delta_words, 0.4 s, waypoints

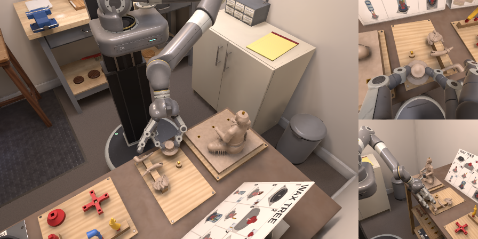R -50 713 484, 12 76 -64, -97 -5 -24, 33, tips 0 -30 176, 30 113 166, 0 26 178, -30 111 168. Camera 774, -1 76 65, 100 1 0

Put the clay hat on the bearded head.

R right 34 up 70 tipaway 3 tipleft 1 close 15t500506499i500487508m500492498r500492505
